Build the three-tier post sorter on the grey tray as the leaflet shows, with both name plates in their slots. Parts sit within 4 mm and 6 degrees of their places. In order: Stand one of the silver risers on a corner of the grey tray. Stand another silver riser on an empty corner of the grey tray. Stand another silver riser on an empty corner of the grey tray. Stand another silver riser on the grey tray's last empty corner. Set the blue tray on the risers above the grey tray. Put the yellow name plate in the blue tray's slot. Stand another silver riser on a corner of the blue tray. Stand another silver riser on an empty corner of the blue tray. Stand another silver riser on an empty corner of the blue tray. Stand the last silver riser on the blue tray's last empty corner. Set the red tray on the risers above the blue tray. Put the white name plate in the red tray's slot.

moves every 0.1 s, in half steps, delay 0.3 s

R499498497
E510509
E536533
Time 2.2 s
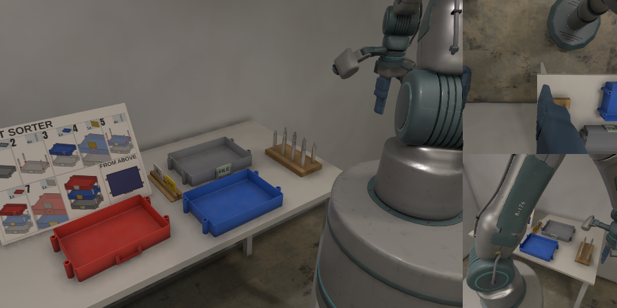C530 R611606500500600501405500468090e599470438

E570564
E600592
E614606
E609601
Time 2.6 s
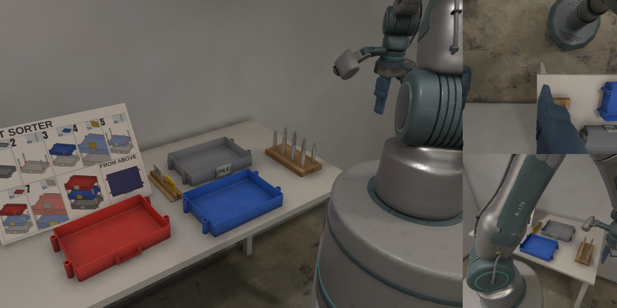C530 R611606500500600500405500468090e599470438

E583577
hold
hold
hold
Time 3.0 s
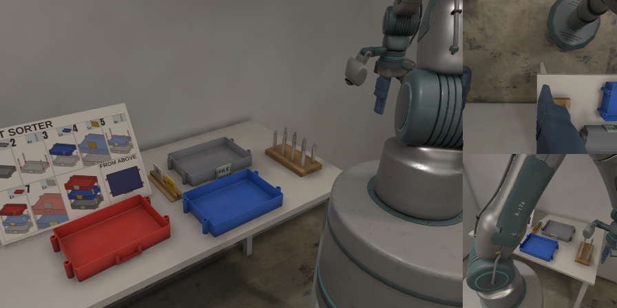C530 R611606500500600500405500468090e599470438

hold
hold
hold
hold
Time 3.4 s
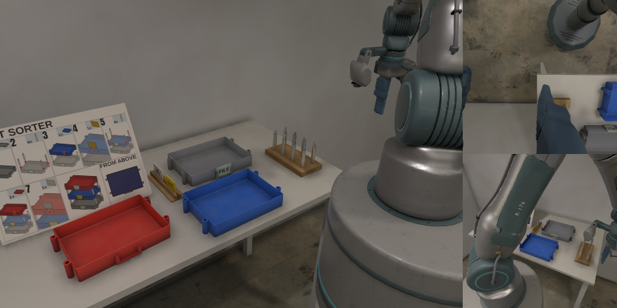C530 R611606500500600500405500468090e599470438

R499500497
R499508497e499512502
R499522497e499526502
R499536497e499540502
R499546497e501546504
R499552497e501550509
R499548497e500548506
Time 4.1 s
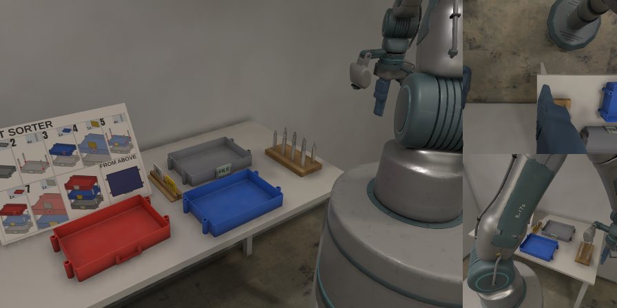C530 R611609500500600500405500468090e599475439

R499544497e501546504
R499538496e500544500
R499542496e499544502
R499542497e499546502
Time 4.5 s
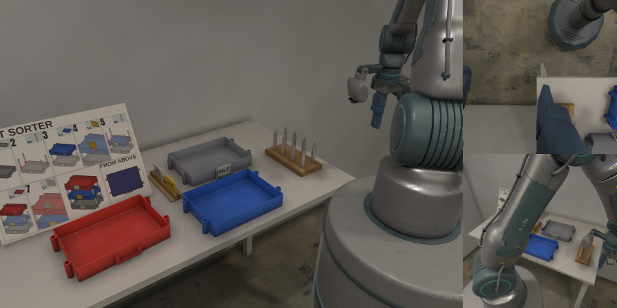C530 R611620500500600500405500468090e599484440

R499542497e499546502
R499540497e499546502
R499538497e499544502
R499538497e499544502
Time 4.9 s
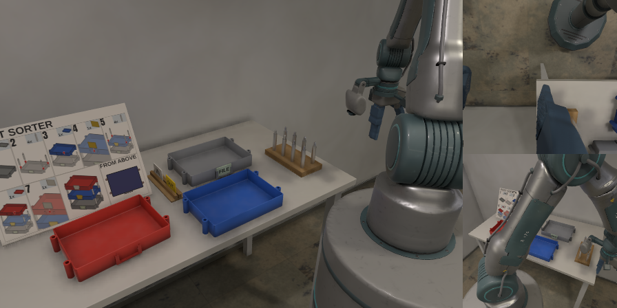C530 R611629500500600500405500468090e599493439

R498538499e499544502
R499534497e499542497
R499524497e497534495
Re499518496
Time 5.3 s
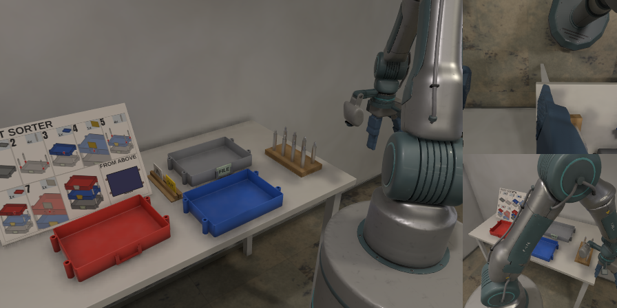C530 R611638500500600500405500468090e599502439

hold
hold
hold
hold
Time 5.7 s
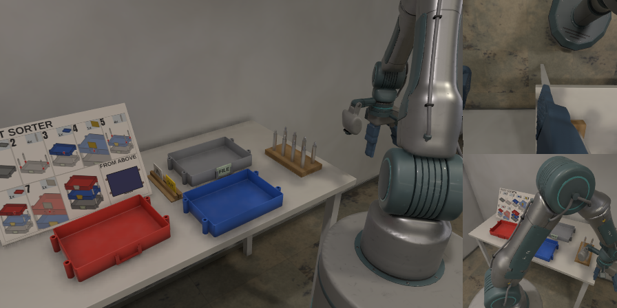C530 R611642500500600500405500468090e599506438

R478498509508498503460
R453498520517494506460
R428496532526490509460
R414496539532488511460
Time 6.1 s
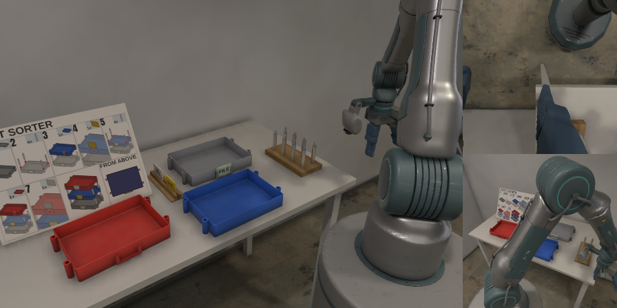C530 R610642501499600502406500467088e599506438

R408494544535488515476
R409494543534488516500
R421494538530490515500
R430494532525492513500
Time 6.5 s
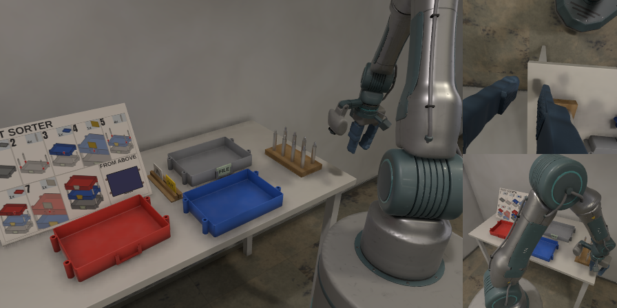C530 R594642509491597522408500460025e594505436

R441494527521492512500
R448492524520492510500
R459494519516494508500
R474494511511496506500
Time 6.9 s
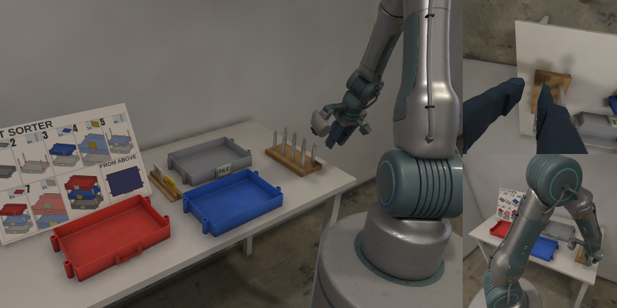C530 R579641516481591537411500454025e590505437

R488496505
hold
R498498499
hold
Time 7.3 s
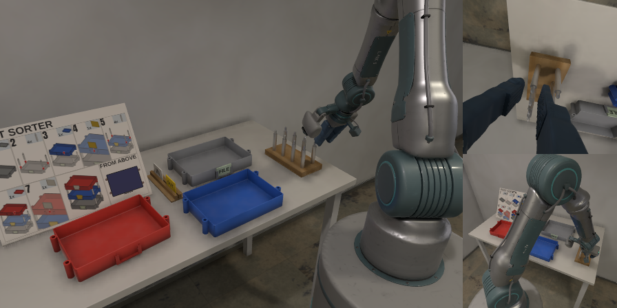C530 R573641519477587544412501452025e589506438

hold
hold
hold
R500496496
R498496495
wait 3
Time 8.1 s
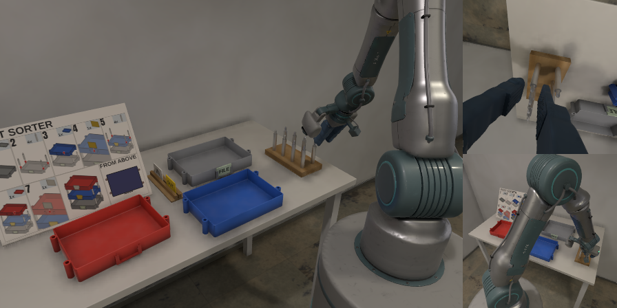C530 R573641519476587544412500452025e589505438

R496514507
R491532516502500501500
R488548523
R488550526
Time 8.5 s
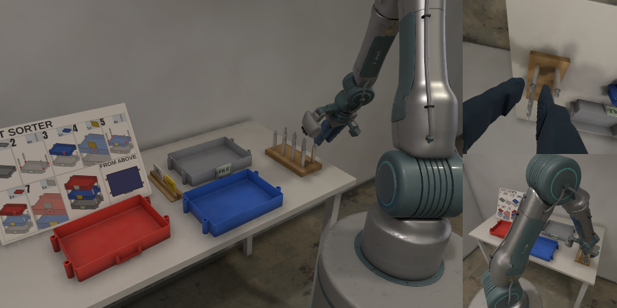C530 R573641519476587544412500452025e589506439

R489544524
R492536519
R495526513
R497518510
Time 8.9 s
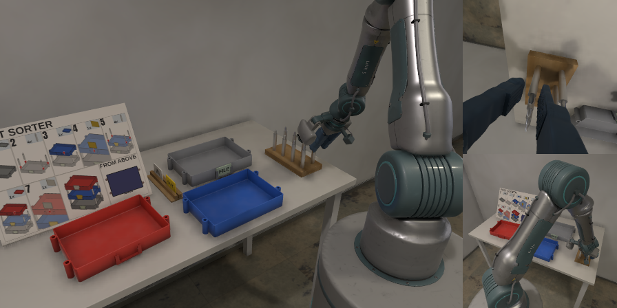C530 R571652524476587544412500452025e587513449

R499508506
hold
R499498497
R499498497500502500475
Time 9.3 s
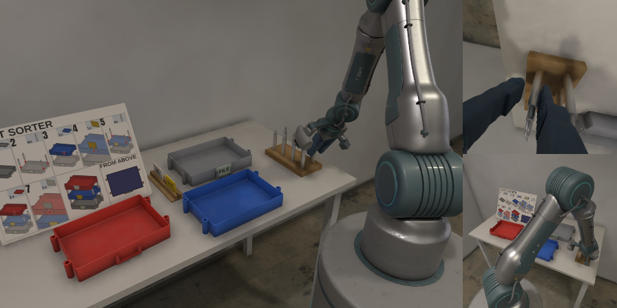C530 R570656527476587544412500452025e587517454

hold
R501498498
hold
hold
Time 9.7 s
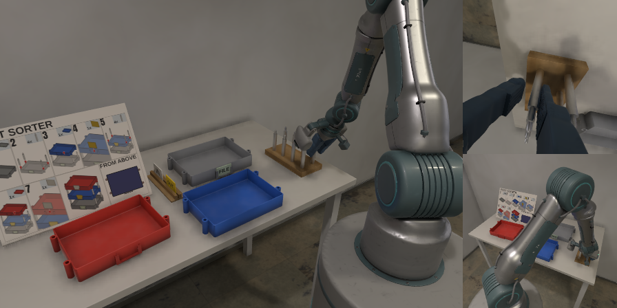C530 R570656527476587544412500452013e587517454

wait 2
R501498498
R501494498
R501476498
R499456497
R495436497
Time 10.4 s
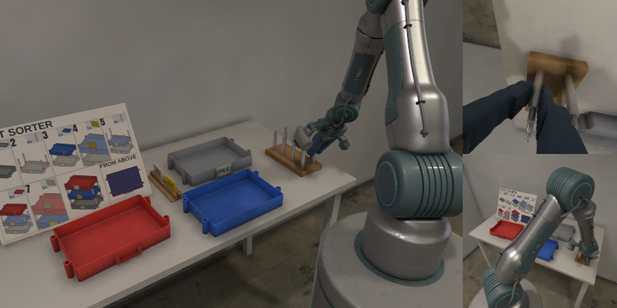C530 R570656527476587544412500452013e587517454

R487422495500498500500
R477406497
R466396495500496500500
R447398496500496500500
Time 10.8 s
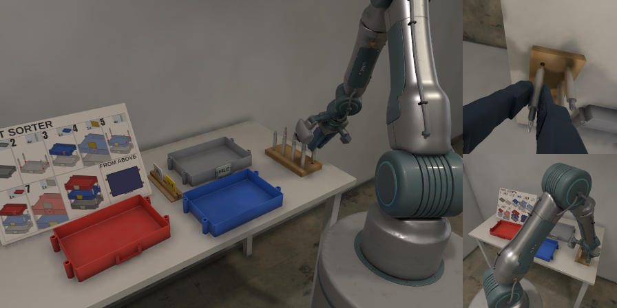C530 R570647527476586544412500452013e587510445

R429410495500494500500
R406438495498492499500
R390464494498492499500
R384488495500492500500
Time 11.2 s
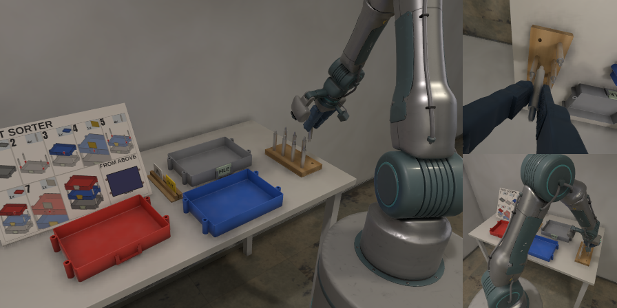C530 R561627527475586544413500450013e583502431

R381502494502490501500
R383512493501490503500
R382516493501490503500
R383518494499490502500
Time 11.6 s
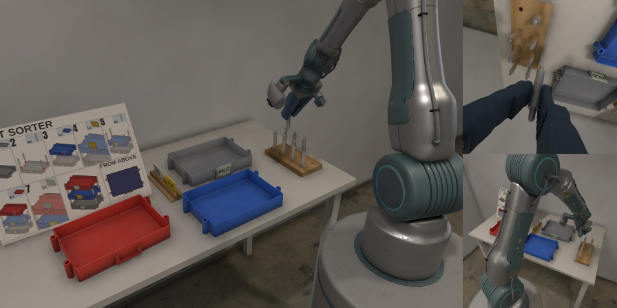C530 R539621526473587542416501445013e575503431

R383518495500490500500
R384518495502490501500
R384518493502490501500
R384518494500490503500
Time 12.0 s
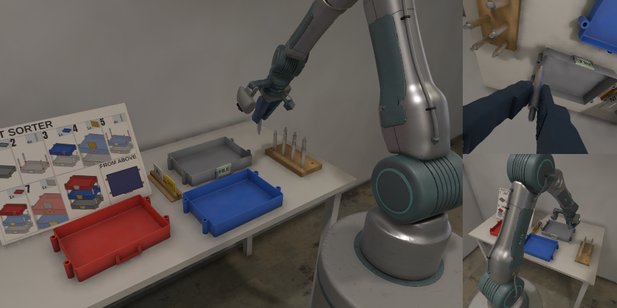C530 R515625525470587540420500439013e564507435

R383518493500490503500
R383518494500492503500
R384516495500492500500
R385516495500490500500
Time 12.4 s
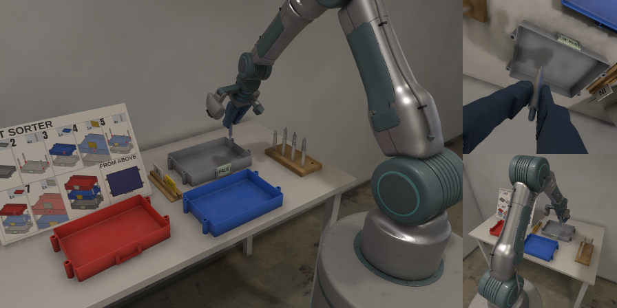C530 R491629524467587538425500434013e552514439

R385518494501490501500
R388520494500490503500
R394520495500490503500
R417524497
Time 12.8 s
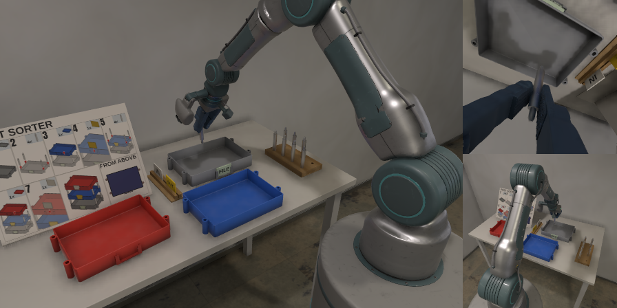C530 R466633523466587535429501429013e539524442

R442526496501496501500
R470528497
R492526500501498501500
R503518500
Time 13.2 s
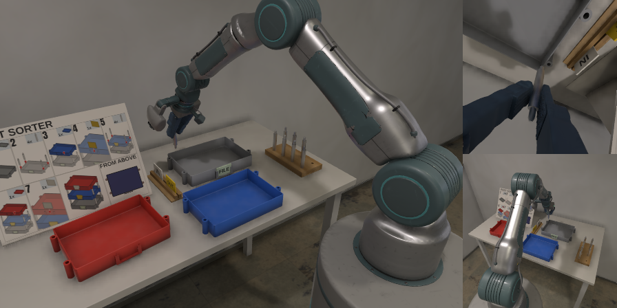C530 R446638523463587533433500426013e528535444

R504506499
hold
hold
hold
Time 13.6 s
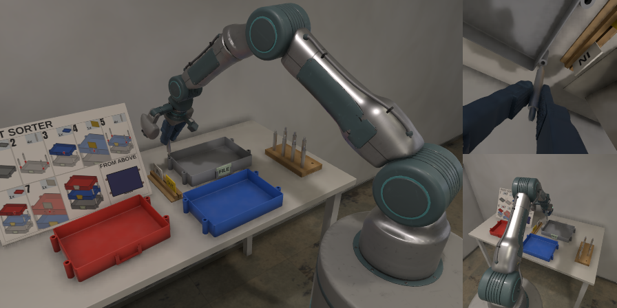C530 R443644523463586534434500425013e527538445

hold
R504496499
R506496500
R506494500
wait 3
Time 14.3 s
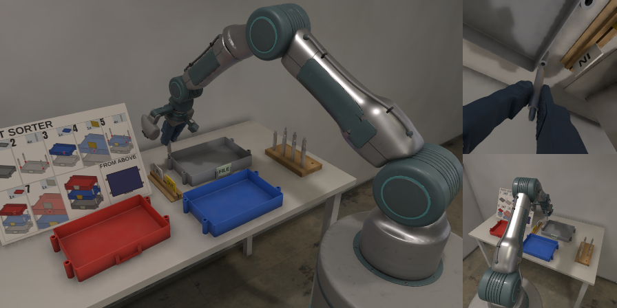C530 R444644523463586534434500425013e527537445

R501498499
R501500499
R499502499
R499504499
R500504497
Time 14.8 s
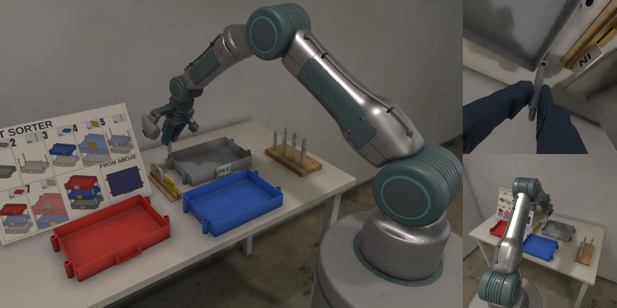C530 R444644523463586534434500425013e527538445

R500506497
R503506497
R501508499
R504508499
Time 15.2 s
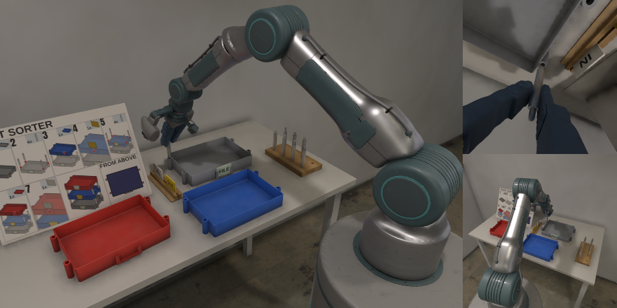C530 R443645523463586534434500425013e526539446

R501508499
R501506499
R501506499
R504508499
